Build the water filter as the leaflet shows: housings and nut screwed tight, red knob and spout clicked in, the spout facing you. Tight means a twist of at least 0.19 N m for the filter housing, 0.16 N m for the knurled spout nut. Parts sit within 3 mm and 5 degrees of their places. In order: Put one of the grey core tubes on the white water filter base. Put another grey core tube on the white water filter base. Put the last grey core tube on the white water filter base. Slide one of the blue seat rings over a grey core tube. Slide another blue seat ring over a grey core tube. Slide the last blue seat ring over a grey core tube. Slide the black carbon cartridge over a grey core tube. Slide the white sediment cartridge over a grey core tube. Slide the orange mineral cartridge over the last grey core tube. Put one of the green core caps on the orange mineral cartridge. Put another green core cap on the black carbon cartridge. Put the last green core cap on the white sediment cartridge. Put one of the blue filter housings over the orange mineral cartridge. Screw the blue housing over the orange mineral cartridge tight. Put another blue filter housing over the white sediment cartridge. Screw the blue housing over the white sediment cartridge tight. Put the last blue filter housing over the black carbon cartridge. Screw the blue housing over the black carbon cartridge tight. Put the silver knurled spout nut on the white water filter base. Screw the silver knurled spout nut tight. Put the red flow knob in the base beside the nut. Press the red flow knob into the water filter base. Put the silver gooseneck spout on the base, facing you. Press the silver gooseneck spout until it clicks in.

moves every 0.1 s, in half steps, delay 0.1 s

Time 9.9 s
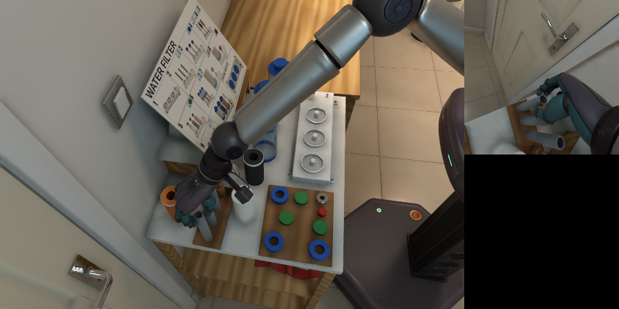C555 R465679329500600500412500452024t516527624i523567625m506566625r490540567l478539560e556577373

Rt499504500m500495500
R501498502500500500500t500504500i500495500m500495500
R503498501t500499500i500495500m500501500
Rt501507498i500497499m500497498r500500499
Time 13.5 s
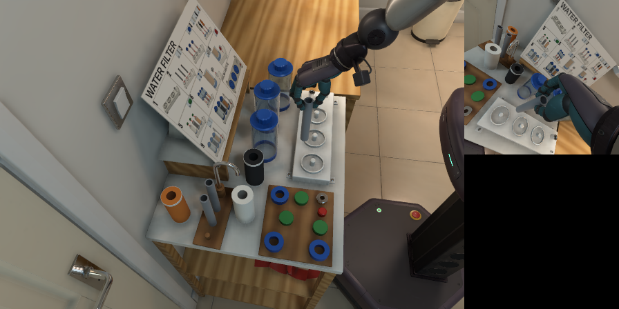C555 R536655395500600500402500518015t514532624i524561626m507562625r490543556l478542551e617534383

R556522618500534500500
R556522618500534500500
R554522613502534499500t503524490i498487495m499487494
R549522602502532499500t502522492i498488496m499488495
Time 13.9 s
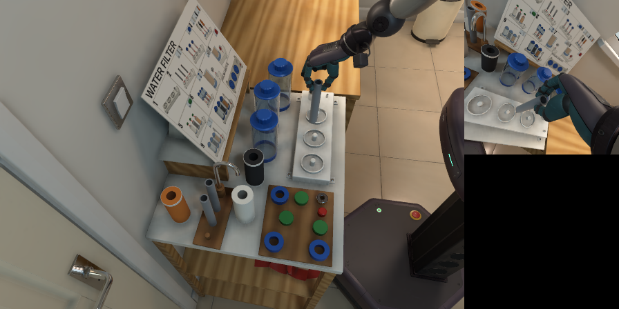C555 R545659415500600500407500537015t515532624i524562625m507562625r490543556l478542551e620535390

R538528576502524499500
R525534549t503526490i497486495m499487494
R514528523t502524491i498487495
R505516509500500500500
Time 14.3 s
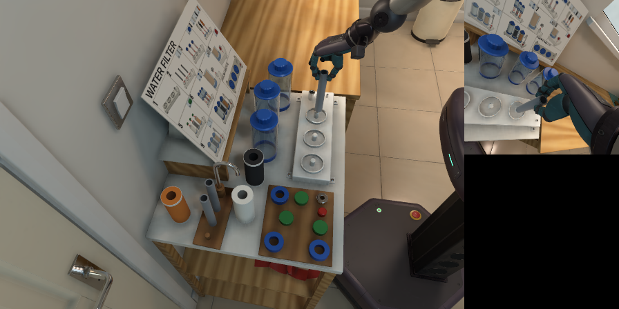C555 R551664428500600500413500549015t515532624i524562626m506562625r490543556l478542551e620537395

Rt502522492m500488495
Ri497488496
R502498499
hold
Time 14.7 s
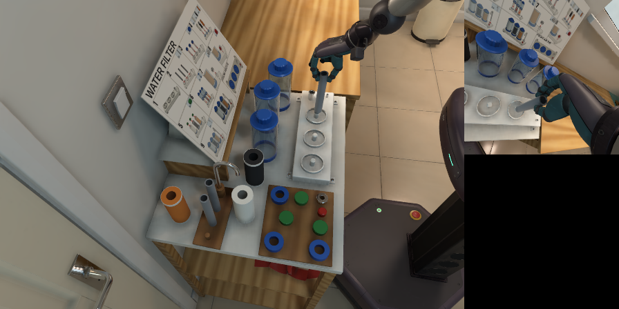C555 R551665429500600500413500549015t515531624i524561625m507562625r490543556l478542551e619539398

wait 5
R501500497
hold
hold
R501500497
hold
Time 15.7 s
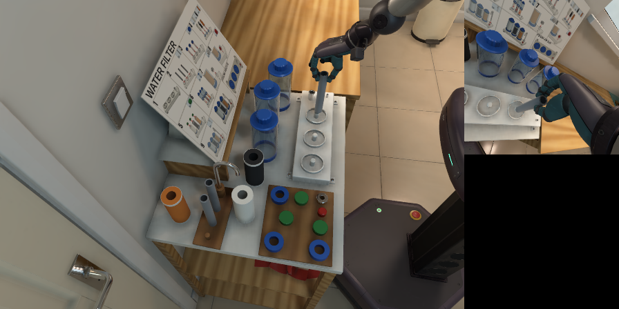C555 R551665428500600500413500549015t515531624i524562625m507562625r490543556l478542551e619538398

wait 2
R500502500503500501500
R500508500503500503500
R499512498
R501514497
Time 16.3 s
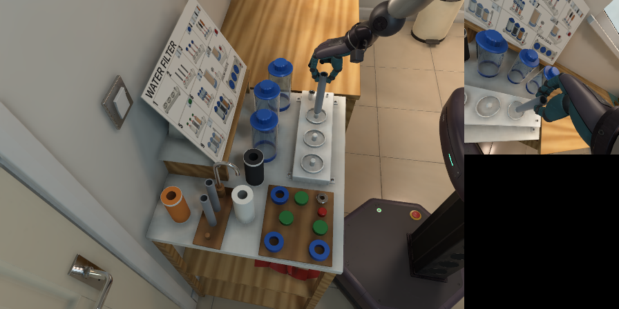C555 R551666428499600501413499549015t515531624i524562625m507562625r490543556l478542551e618539398

R502514499
R502514499
hold
R500504500
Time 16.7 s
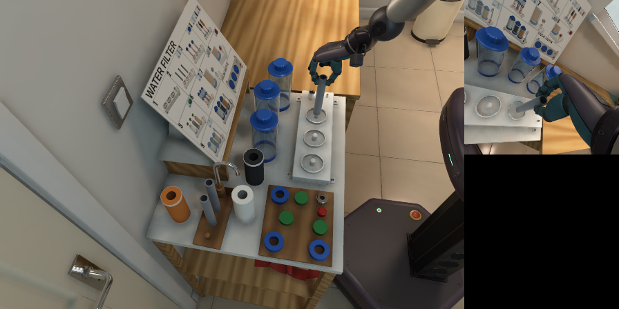C555 R551669428499600502413498549015t515531624i524562625m507562625r490543556l478542551e617540400

hold
hold
hold
R502516499
R502530499t501517495i499491497m499491496
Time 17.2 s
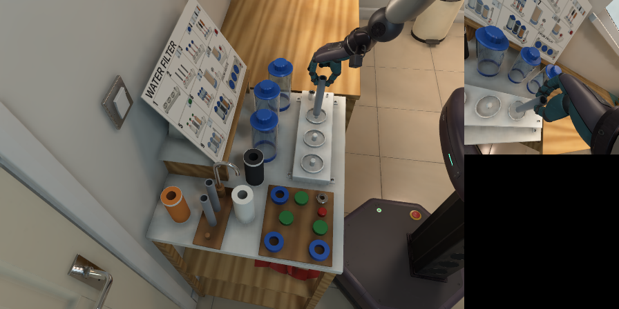C555 R551669428499600502413498549015t515531624i524562625m507562625r490543556l478542551e616540401

R502530499500502500500t500506499i500497499m500497499
R502516499t500499500i500501500m500501500
Rt500497500i499504500m500503500
Rt500496500i499505500m500505500
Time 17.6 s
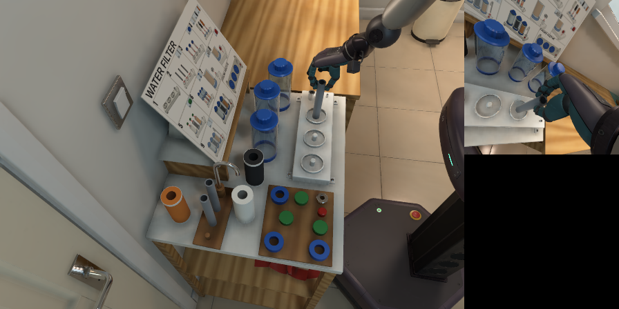C555 R551673429499600502413498549018t515530625i524563626m507563626r490543556l478542551e613543404

Rt500490500i500511500m500511500r500498504l501498502
Rt500492500i500508500m500509500r500499504l501498505
Rt500495500m500505500r500498507l500499504
Ri500501500r500500504l500499503
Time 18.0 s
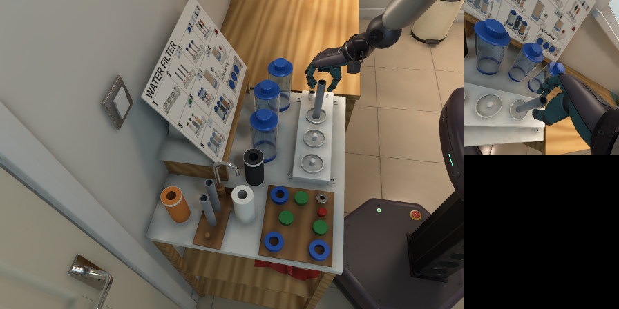C555 R551673428499600502413498549037t515521625i524572626m507573625r490542559l479540554e613543404

R502494499r500500503l500500502
R501474497t500501500r500500502
R496448495r500500502l501500502
R483420480r500500502
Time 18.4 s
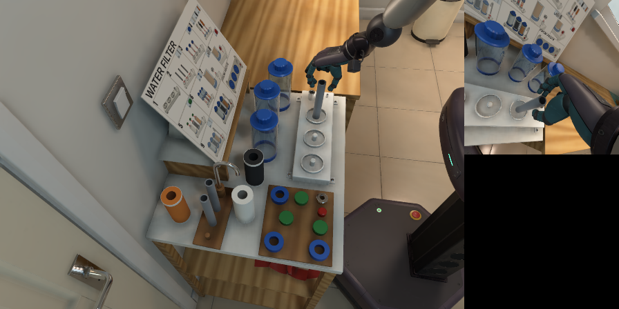C555 R551671428499600502413498549037t515521625i524573626m507573625r490541563l478540557e613542403

R465408463r500500502l500500502
R437424437500488500500l500500502
R419450420500476500500t500499500r500499501
R404478408499470498500
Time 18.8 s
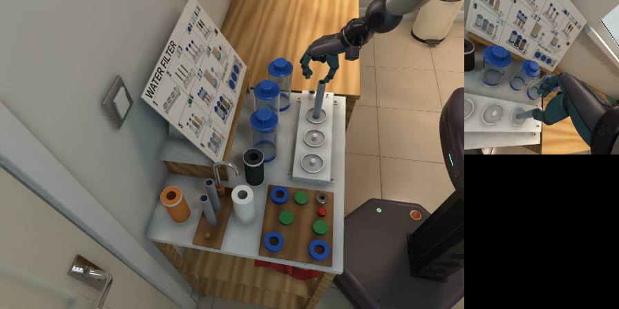C555 R544658421499600502412498547036t515521625i524573626m507573625r490541566l478539559e617535389

R401492404500472500500m499501500
R398500403500474500500
R400502402498476501500
R400502402498476501500
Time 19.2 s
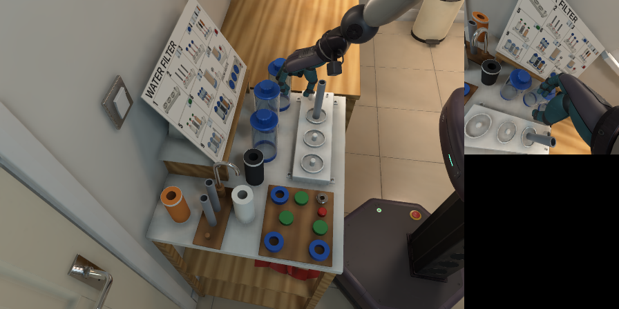C555 R527656405499600502405499531038t515521625i524573626m506573625r490540566l478539560e608536382

R400500402500476500500i500501500
R402500402500476500500
R402500402500476500500
R403500404498476501500
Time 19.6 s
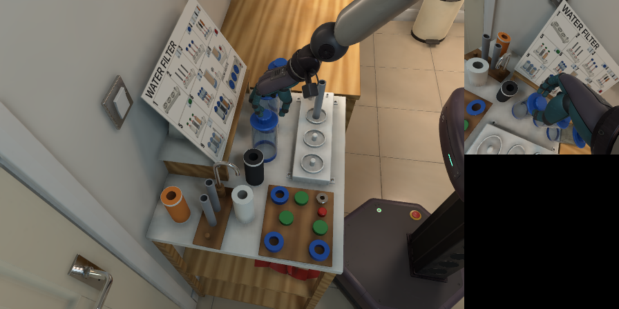C555 R509657388500600501402500517038t515521625i524574626m506574625r490540566l478539560e596539375

R401500404498476501500t500499500
R401500404498476501500
R401500404500476500500
R403500404500476500500
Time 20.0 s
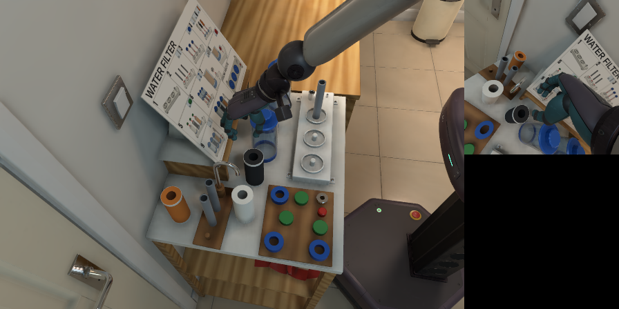C555 R492657372500600500400500503039t515520625i524574626m506574625r490540566l478539560e585544370

R403502406500476500500t500499500m500501500
R410514412499478503500
R422528423499480503500
R448542450499486503500
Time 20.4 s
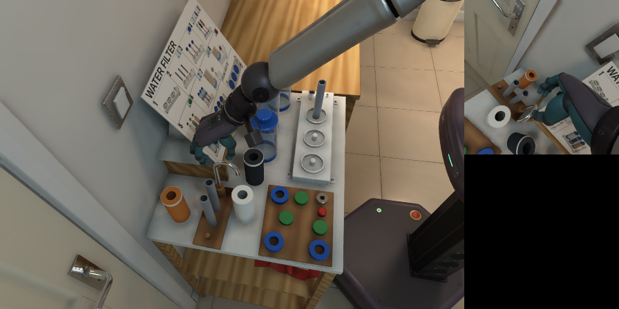C555 R475658356500600501401500489040t515519625i524574626m506574625r490540566l478539560e574552366

R474546473
R494536494
R500518500
R503506501
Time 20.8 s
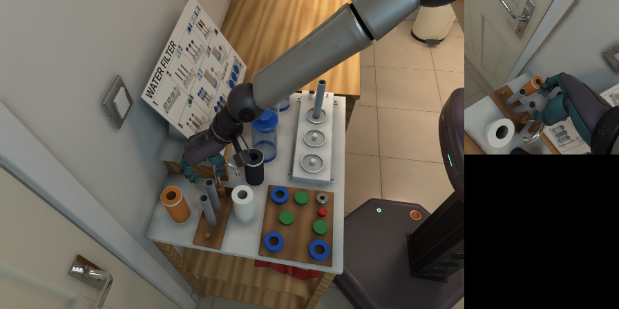C555 R470666350500600500401500484040t515519625i524574626m506574626r490540566l478539560e567559365

hold
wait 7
R503496503
hold
hold
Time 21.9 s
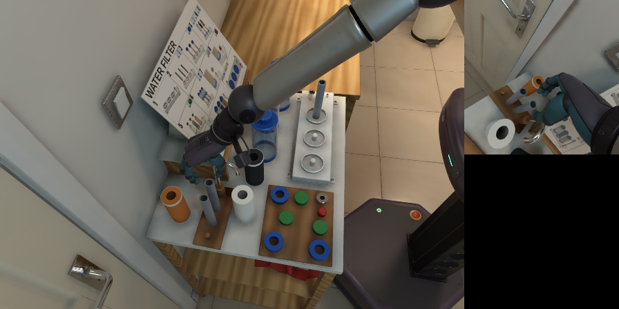C555 R470666350500600500401500485040t515519625i524574626m506574626r490540566l478539560e566560365

R503498503
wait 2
R503514503
R503532503499500498500t500502500i500499500m500499500
R503548503m500498500
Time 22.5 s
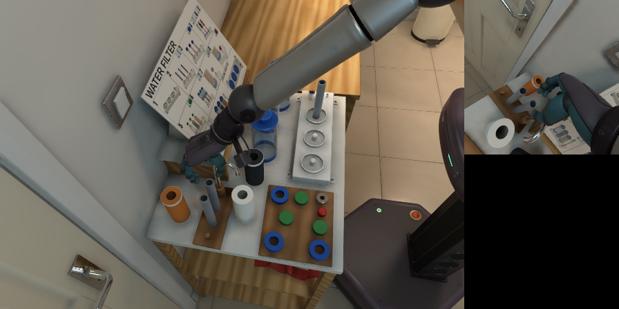C555 R470667351500600500401500485040t515519625i524574626m506574626r490540566l478539560e566560365

R501554502t500501500m500499500
R503550501t501507499i500496499m500497499r500500499l501500499
R503544501t500505500i500495500m500495500r500500501l501500500
R503526501t500505500i500495500r500500501
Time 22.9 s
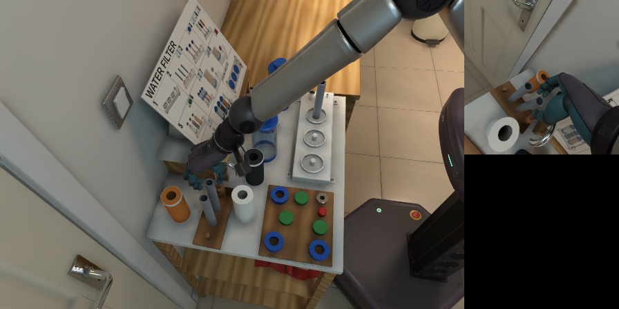C555 R470676351501600500401501485033t515523624i524571625m506572625r490540566l479539559e563565366

R503512501501502502500t500503500i500496500m500496500r500500501
Rt500504500i500495500m500495500
R503498501500500500500t500504500i500495500m500495500
R503498501t500504500i500495500m500495500
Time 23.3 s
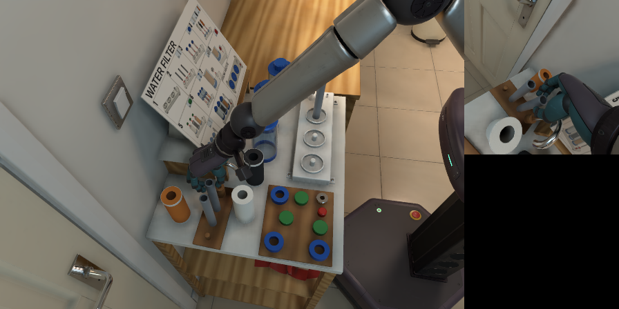C555 R470679351500600500401500485023t515528624i524565625m506566625r490540567l479539560e561567365

Rt500504500i500495500m500495500
Rt500499500i500499500m500495500
Rt500507498i499497499m500497499r500500499
Rt502520493i498491497m500493496r500500497l500500498
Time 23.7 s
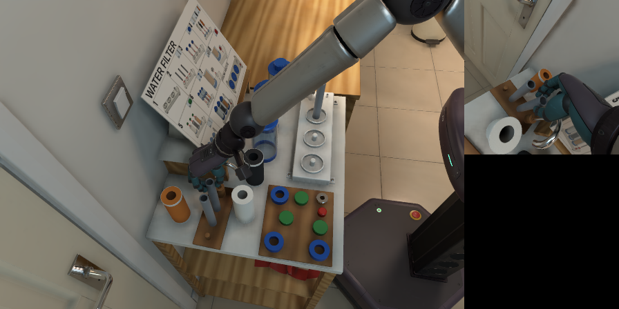C555 R470679351500600500401500485019t515528625i524562626m506561626r490540567l479539560e561567365

Rt503531488i498486495m500489494
Rt502524491i499489496m500490495r500500497l501500497
R503494501t502523492i498488496m500489495r500500497
R503474501r500500497l501500497
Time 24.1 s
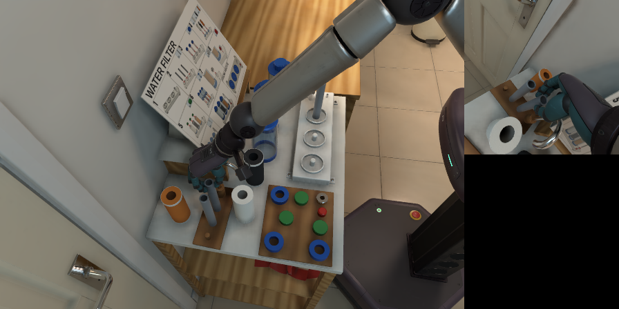C555 R470679351501600500401501485015t515532624i524562625m506562625r490540563l479539557e561567365

R503446501r500500497
R503412501
R503388501m499489495r500500497l500500498
R503372501
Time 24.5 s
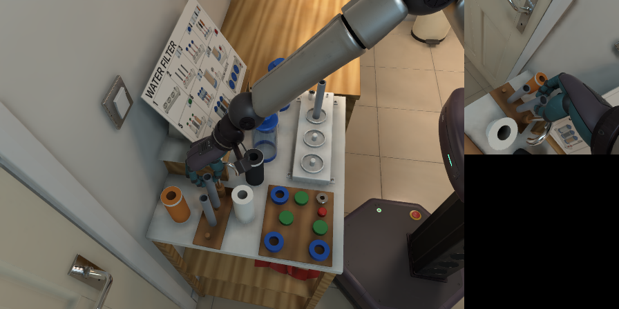C555 R470669351500600500401500485015t515531624i524562625m507562625r490540560l479539555e564563365

R503366503
R506366506r500501498l500501498
R511368515500502500500
R523374530500506500500
